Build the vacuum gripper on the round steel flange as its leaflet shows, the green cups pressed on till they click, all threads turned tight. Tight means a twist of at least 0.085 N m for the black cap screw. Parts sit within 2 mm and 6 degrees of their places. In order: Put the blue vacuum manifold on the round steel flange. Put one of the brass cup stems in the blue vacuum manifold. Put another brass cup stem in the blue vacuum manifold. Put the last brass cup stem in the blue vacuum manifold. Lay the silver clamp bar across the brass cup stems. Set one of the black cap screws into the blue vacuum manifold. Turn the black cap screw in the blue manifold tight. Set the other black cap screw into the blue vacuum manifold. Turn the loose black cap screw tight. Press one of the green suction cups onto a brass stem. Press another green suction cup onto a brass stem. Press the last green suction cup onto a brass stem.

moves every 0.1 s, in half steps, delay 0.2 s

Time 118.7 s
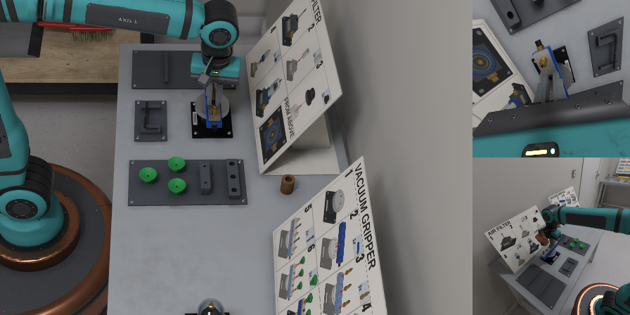C548 R511821580500600500403500526008

R497498499500642500500
R496498498500642500500
R496498499500642500500
R496498500500642500500
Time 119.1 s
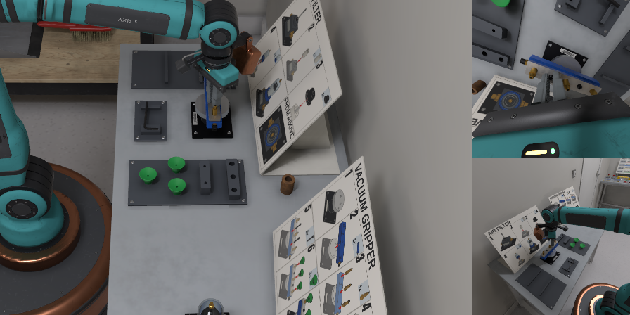C548 R511822580500600500444500583008

R496498499499642502500
R496498500500642502500
R496498500500642502500
R496498499500640500500
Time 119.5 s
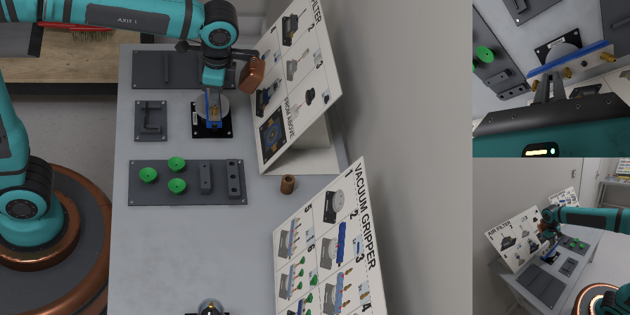C548 R511822580500600500521500598008

R496498500500640500500
R496496501500642500500
R497496500499642502500
R496496500499642502500
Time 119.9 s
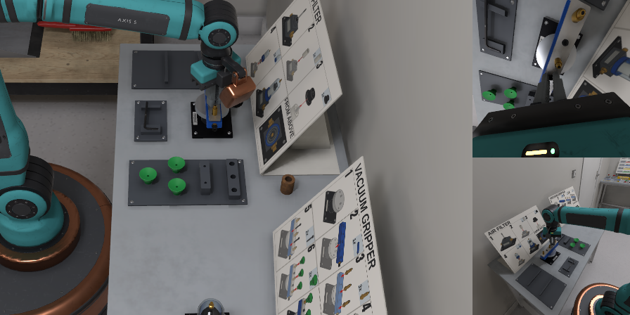C548 R511822580501600500590499544008

R496496501500642502500
R496496500500640500500
R496496501500640500500
R498496501501640502500
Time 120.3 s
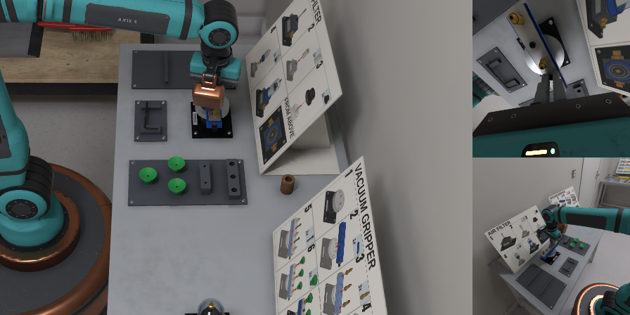C548 R511822580500600500597500475008

R497496499501616502500
R497496500501574501500
hold
hold
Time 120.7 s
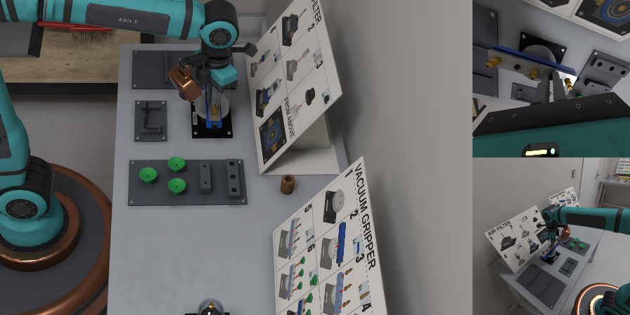C548 R511822580500600500554500416008

hold
hold
R497496501500500500510
R497496501500500500509
hold
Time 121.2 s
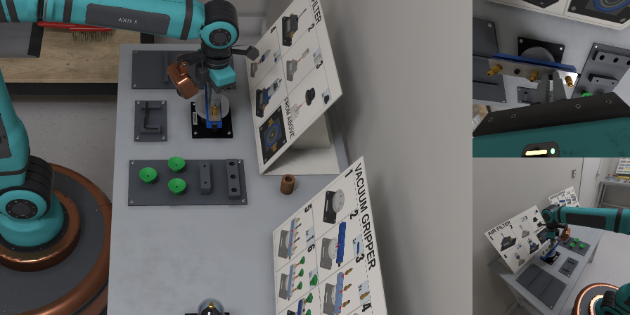C548 R511822580500600500547500412008

hold
R498498499500492500500
R498498499500456500500
R498498499500412500500
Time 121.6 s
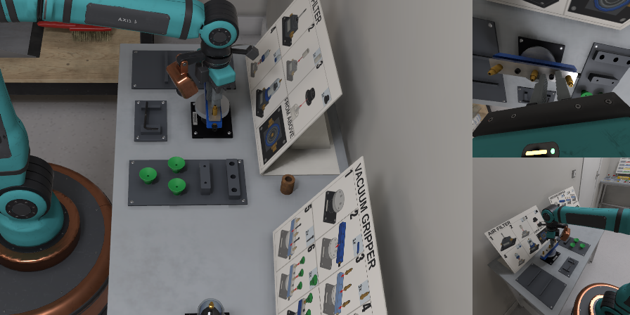C548 R511821580500600500547500412017

R498498499500378500500
R497498500500364500500
R498498501502360499500
R498498501502360499500
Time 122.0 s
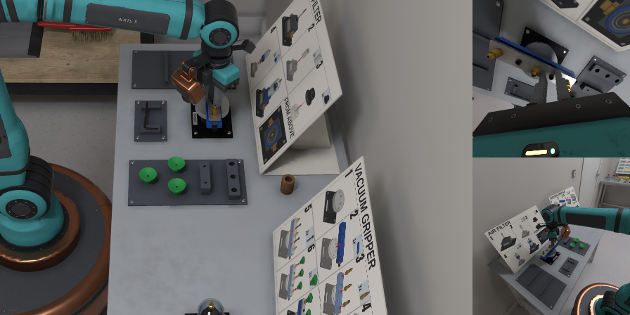C548 R511821580499600500583500444017

R498498501500360500500
R498498498500360498500
R498498500500360498500
R498498499501360498500
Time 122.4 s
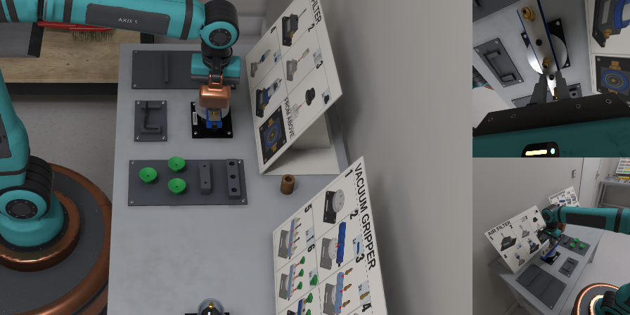C548 R511821580499600500599501510017

R498498499500360500500
R498498499500358500500
R497498500500358500500
R498498501502358499500
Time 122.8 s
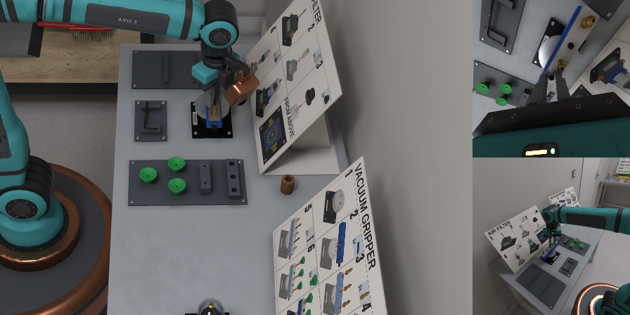C548 R511821580500600500553500585017

R498498501502360499500
R498498500500360500500
R498498500500360500500
R498498499500360500500
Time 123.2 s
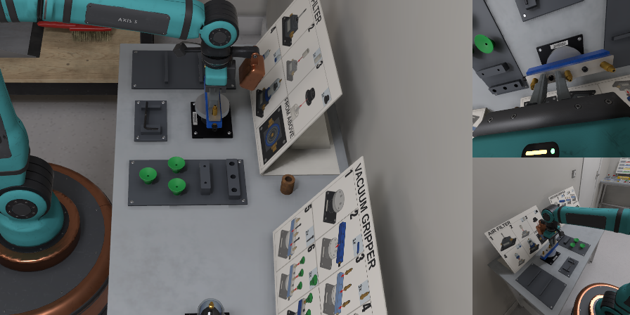C548 R511821580500600500485500599017

R498498499500360500500
R499498499500360500500
R497498500500360500500
R498498501502360499500
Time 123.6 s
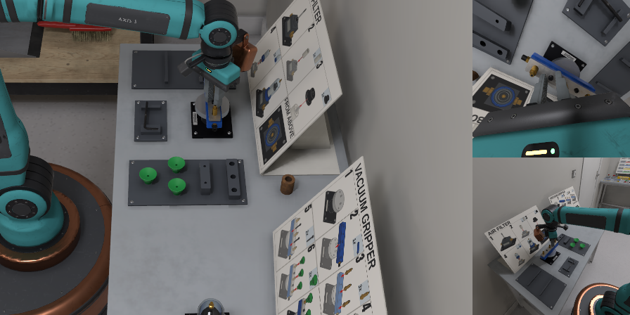C548 R511822580500600499413500550017

R498498500502360500500
R498498500500360500500
R498498500500360502500
R498498499499366502500
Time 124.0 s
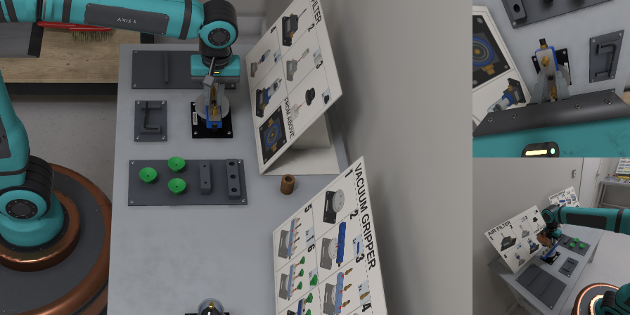C548 R511821580500600500404500472017

R500498500500404500500
R500498500500448500500
R497498500500482500500
R497498499
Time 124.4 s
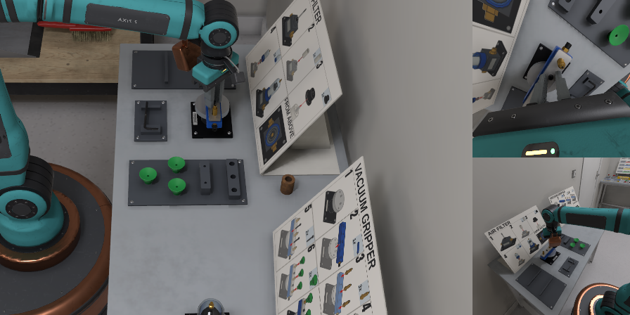C548 R511822580500600500441500419017

hold
hold
R498498501500500500483
hold
hold
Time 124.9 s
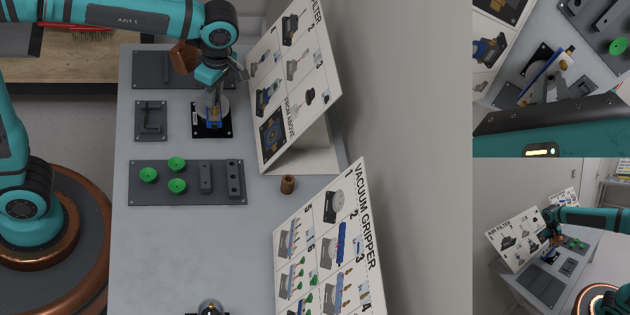C548 R511822580500600500447500415017

hold
R497498499500524500500
R497498499500568500500
R499498498500608500500
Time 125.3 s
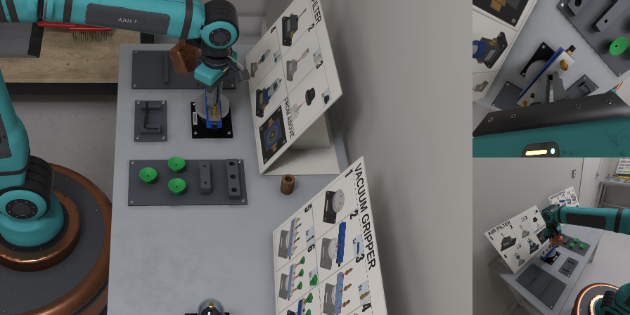C548 R511822580500600500447500415008

R499498498500632500500
R499498499500640500500
R498498499498642499500
R496498499498642499500
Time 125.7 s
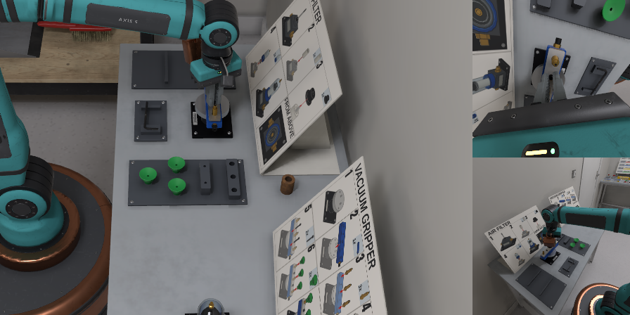C548 R511822580500600500409500458008

R496498498500640500500
R496498498500640500500
R498498499500640500500
R496498497498642501500
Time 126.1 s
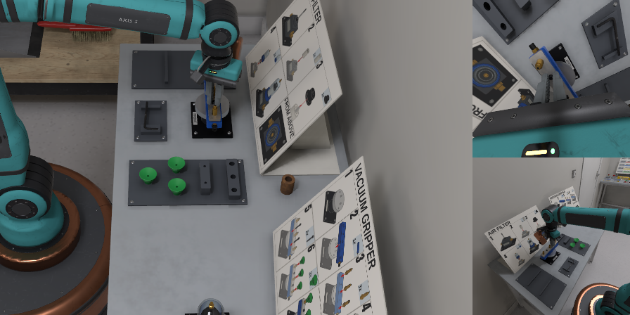C548 R511822580500600500407500536008

R496498498498642501500
R496498499500642500500
R496496500500642500500
R496496499500642500500
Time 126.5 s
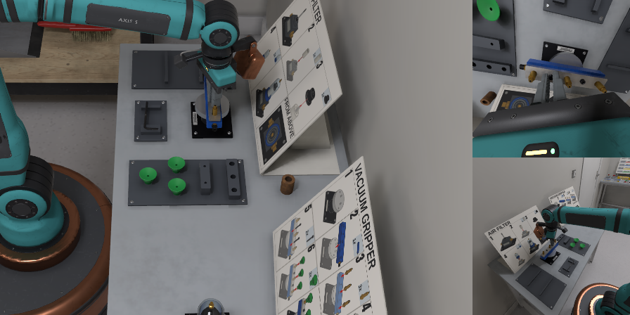C548 R512822580500600500462500592008

R496496500500642502500
R496496500498640502500
R496496499499640503500
R496496500498640501500
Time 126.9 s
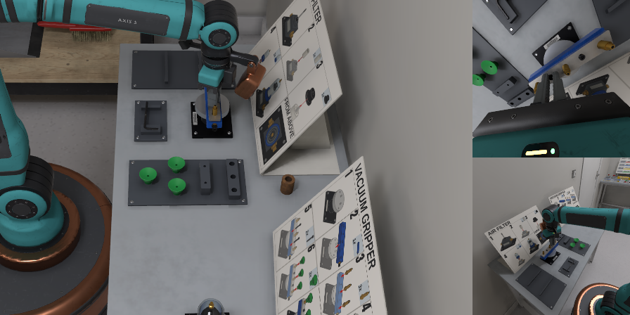C548 R512822580500600501540499592008

R496496501500642500500
R497496500500642500500
R496496500500642500500
R496496501500642502500
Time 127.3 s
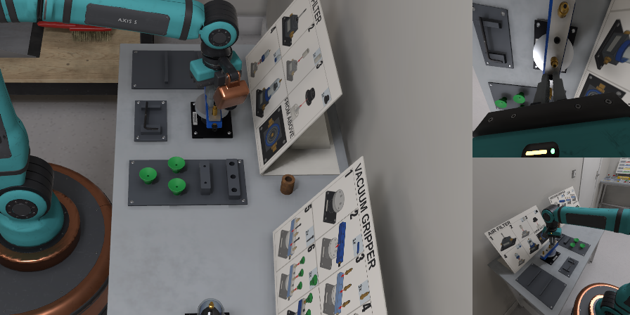C548 R511822580500600500597500525008

R496496502500640502500
R496496501500640502500
R498496501500640500500
R498496501500616500500
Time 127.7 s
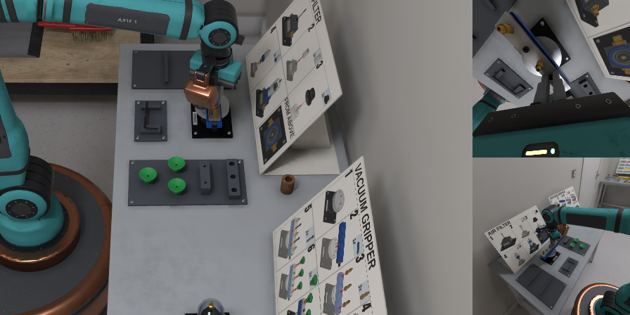C548 R511822580500600499590500456008

R497496500500574500500
hold
hold
hold
